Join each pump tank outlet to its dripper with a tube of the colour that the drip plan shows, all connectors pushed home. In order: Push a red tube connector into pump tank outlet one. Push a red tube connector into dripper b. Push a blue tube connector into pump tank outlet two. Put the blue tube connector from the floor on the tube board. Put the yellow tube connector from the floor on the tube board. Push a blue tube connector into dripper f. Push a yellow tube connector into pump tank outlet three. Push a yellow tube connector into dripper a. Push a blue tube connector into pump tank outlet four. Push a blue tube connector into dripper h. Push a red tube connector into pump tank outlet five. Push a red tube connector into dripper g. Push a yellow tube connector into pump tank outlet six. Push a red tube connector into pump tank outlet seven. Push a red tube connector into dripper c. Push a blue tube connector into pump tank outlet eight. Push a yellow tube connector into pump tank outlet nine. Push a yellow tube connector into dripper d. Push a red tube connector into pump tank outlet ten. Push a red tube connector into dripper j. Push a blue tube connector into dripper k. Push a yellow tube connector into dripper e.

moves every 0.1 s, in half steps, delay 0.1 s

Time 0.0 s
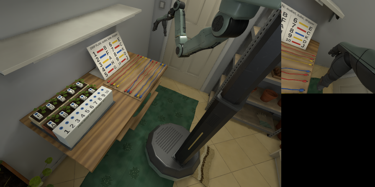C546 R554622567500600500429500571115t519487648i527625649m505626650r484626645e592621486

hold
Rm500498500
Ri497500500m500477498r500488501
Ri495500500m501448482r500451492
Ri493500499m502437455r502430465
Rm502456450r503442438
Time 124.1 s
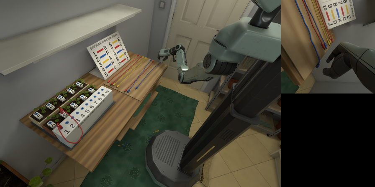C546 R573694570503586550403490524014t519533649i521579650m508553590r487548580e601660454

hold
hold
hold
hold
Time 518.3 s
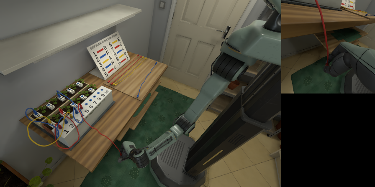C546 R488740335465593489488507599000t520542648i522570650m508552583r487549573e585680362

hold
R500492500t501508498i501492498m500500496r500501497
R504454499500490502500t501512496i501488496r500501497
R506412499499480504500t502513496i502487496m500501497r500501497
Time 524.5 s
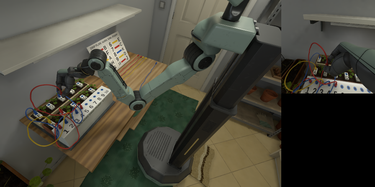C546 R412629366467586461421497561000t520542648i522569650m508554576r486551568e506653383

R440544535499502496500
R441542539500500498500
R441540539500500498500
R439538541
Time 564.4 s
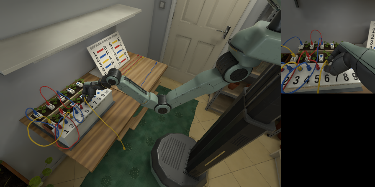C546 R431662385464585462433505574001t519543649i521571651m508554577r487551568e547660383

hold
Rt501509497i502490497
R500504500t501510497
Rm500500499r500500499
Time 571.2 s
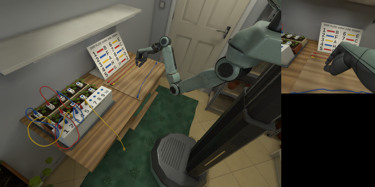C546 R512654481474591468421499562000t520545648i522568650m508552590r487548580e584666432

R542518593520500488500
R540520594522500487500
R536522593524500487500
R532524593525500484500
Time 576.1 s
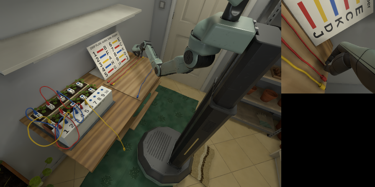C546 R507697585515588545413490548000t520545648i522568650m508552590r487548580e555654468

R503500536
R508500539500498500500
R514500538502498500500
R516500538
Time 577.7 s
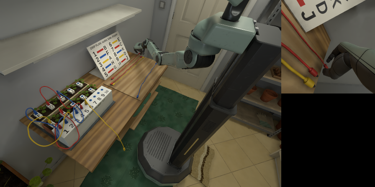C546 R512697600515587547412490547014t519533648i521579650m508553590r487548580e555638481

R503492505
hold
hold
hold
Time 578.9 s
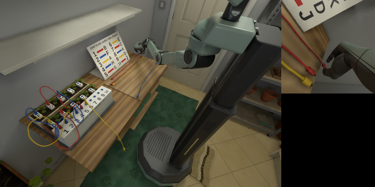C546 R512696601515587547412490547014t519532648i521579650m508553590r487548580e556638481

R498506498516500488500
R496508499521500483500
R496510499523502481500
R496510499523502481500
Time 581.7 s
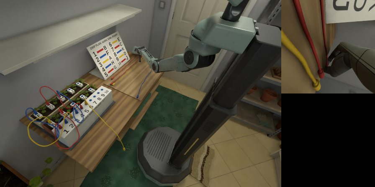C546 R512701602539559571412500547001t519541648i522570650m508553586r487549576e550649471

Rm500500496r500500497
Rt501507498i501493498m500500496r500500497
Rm500500496r500501497
R500482498496500503500t501511497i502488496m500500496r500501497
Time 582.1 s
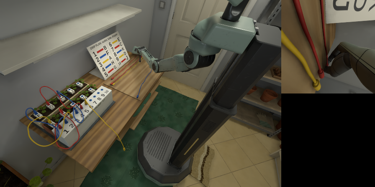C546 R512701602539559571412500547001t519541648i522570650m508553581r487549572e550649471

R501456496491502506500t501513496i502487495m500500497r500501497
R506436489486504511500i502486495m500501497r500501497
R511426473481506516500
R515422462475506519500t502514496i502487496m500501498r500502498
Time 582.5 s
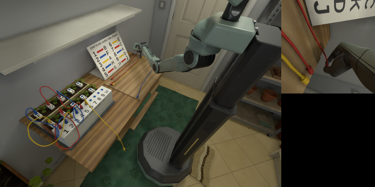C546 R513688598535569564413498550001t519541648i522569650m508554577r487550568e552651469

R515416454474506520500
R516412450472508520500
R517412445468508523500
R515410444468508523500
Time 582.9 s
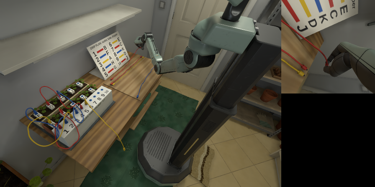C546 R516670586524585547416494554001t519542648i522569650m508554576r487552567e555651471

R510412443470508521500
R506414440472508520500
R499416435473508518500
R492418432473506518500
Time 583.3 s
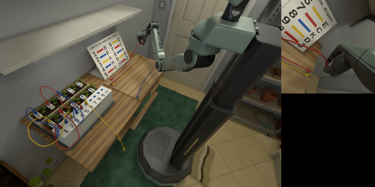C546 R516651572512595528420493560001t519542648i522569650m508554576r487552567e556647475

R485422430475506517500
R481424428479506515500
R477430427478504513500
R474430426481504516500
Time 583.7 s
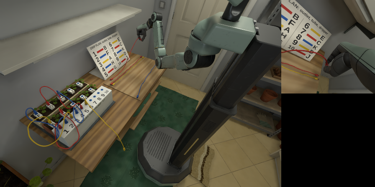C546 R512635555501599512423493564001t519542648i522569650m508554576r487552567e554643477

R474430426486504521500
R476432425489502527500
R476434425490502533500
R477436427489500535500
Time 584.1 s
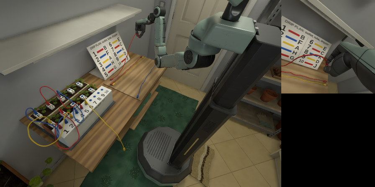C546 R505620538481598505427483566001t519542648i522569650m508554576r487552567e554643477

R477436427485498536500
R477434427483496534500
R476434425480494533500
R474432426478494529500
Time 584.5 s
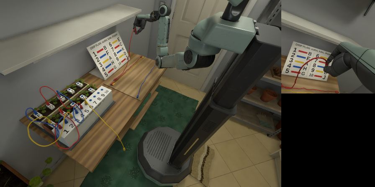C546 R499605521457590495431471566001t519542648i522569650m508554576r487552567e556643478

R475432428475494526500
R473434428474492524500
R471432428474492522500
R470432427472492520500
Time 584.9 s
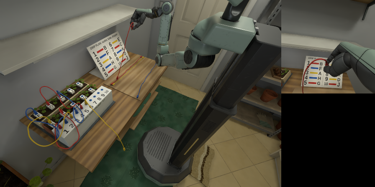C546 R493590504443579477433471568001t519542648i522569650m508554576r487552567e554639480

R472432426473492516500
R477444437478492513500
R487470468487496507500
hold
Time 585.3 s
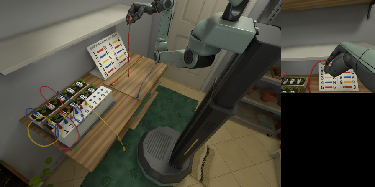C546 R488578491438569463432476569001t519542648i522569650m508554576r487552567e550634482

hold
hold
hold
hold
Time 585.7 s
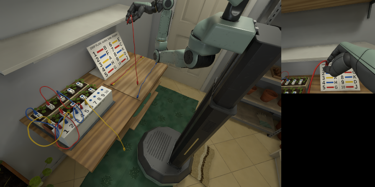C546 R488578491438569463432476569001t519542648i522569650m508554576r487552567e550634482

hold
hold
hold
R500498498
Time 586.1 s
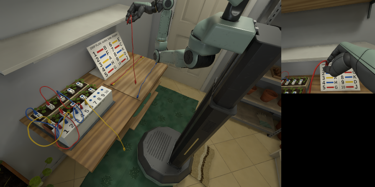C546 R488578491438569463432476569001t519542648i522569650m508554576r487552567e550634482

hold
B494500500
B482500500
B470500500
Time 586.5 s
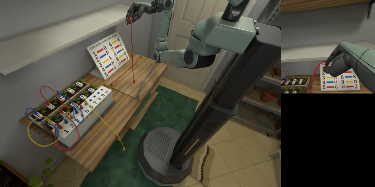C546 R489579490438569462432476569001t519542648i522569650m508554576r487552567e553634481

B459500500
R507496496 B452500500
B448500500
B449500500
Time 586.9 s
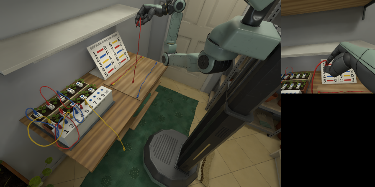C546 R509578480438569463432476569001t519542648i522569650m508554576r487552567e571634471

B452500500
B459500500
B469500500
B481500500
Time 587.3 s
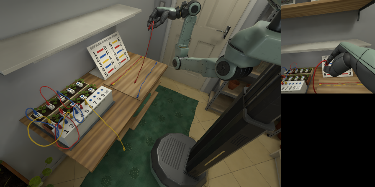C546 R526578471438569463432475569001t519542648i522569650m508554576r487552567e587634463

hold
hold
hold
hold
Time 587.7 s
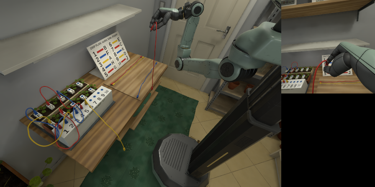C546 R526578471438569463432476569001t519542648i522569650m508554576r487552567e589634462

hold
hold
hold
hold
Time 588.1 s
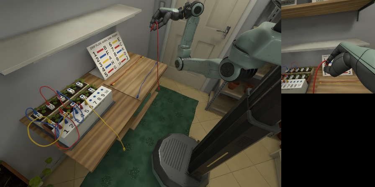C546 R526578471438569463432476569001t519542648i522569650m508554576r487552567e589634462

hold
hold
hold
hold
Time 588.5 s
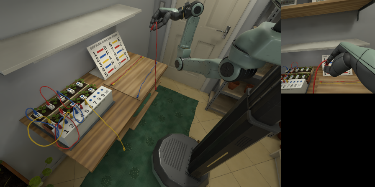C546 R526578471438569463432476569001t519542648i522569650m508554576r487552567e589634462

hold
hold
hold
R483498457499498504500
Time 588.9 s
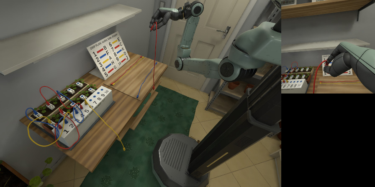C546 R526578471438569463432476569001t519542648i522569650m508554576r487552567e589634462

R466498415498496509500
R458500398498492509500
R460498398496490509500
R467498401493490508500
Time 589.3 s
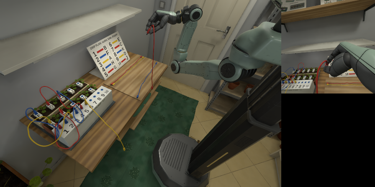C546 R518578450435564458430473566001t519542648i522569650m508554576r487552567e579638455

R469498402493488508500
R471498400491486508500
R474500397491486506500
R481500398489484504500
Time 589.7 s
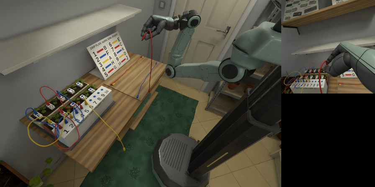C546 R511577427436558449426472561001t519542648i522569650m508554576r487552567e568642446

R487500399488480502500
R493500399485476499500
R496500401485470495500
R500504400484468491500
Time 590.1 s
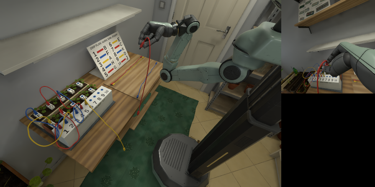C546 R510577404447552433416479550001t519542648i522569650m508554576r487552567e559643437

R502510403483468489500
R502526420487472488500
R500548443491478488500
R499576467495486487500
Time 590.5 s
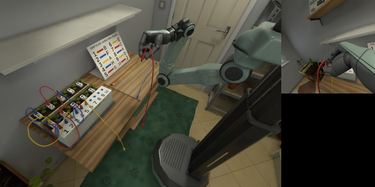C546 R511583385467548419406490533001t519542648i522569650m508554576r487552567e555648427

R499596486497492486500t502513497i502486495
R499604496501496485500
R500604500503500487500
R500596500508502490500
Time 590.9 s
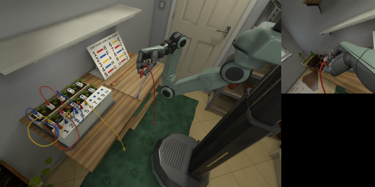C546 R511606383475551418404500529001t519541649i522569650m508554576r487552567e568665414

R498586500513500493500
R494578499513500493500
R487572499512502491500
R481564498510514488500
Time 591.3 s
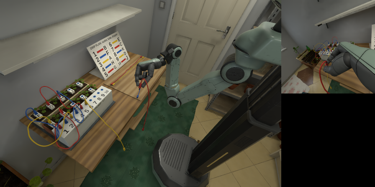C546 R509624383478559423405503530001t519541649i522569650m508554576r487552567e578673404

R473558496507526486500
R464548493514530489500
R458540493521530492500
R458528493523530493500
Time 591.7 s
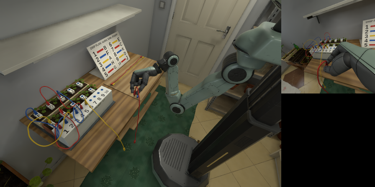C546 R501636383469569434413508549001t519541649i522569650m508554576r487552567e579676394

R462518494523530495500
R468510494526530497500
R470506492526530497500
R461506492522524495500
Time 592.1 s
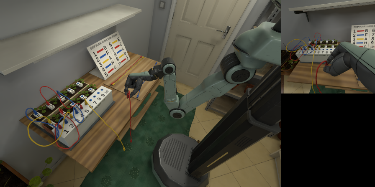C546 R493640382460580456426500568001t519541649i522569650m508554576r487552567e575676384

R443508493517520492500
R419516494510512490500
R401522494504504491500
R398524499501502496500
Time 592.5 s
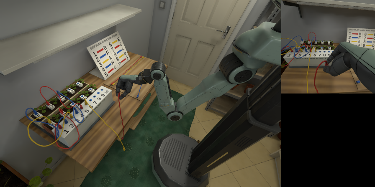C546 R477644381463587467433500574001t519541649i522569650m508554576r487552567e566671380

R403526504
R417532511498500502500
R432534518
R460520514
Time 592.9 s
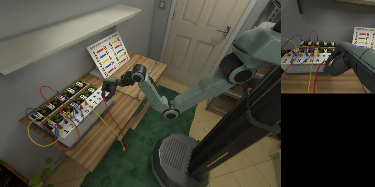C546 R458652383464587466432500574001t519541649i522569650m508554576r487552567e560667381

hold
R500498502t503513495
hold
hold
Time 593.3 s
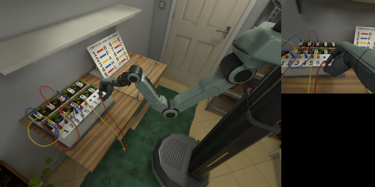C546 R457652384463587466433500574001t520541648i522569650m508554576r487552567e560668381

hold
hold
R500498500
hold
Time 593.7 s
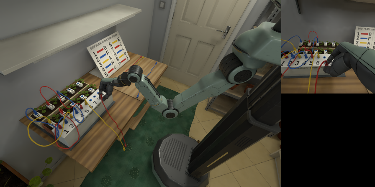C546 R457652384463586466433500574001t520541648i522569650m508554576r487552567e560668381

hold
hold
hold
R472502512498500498500
R442504524
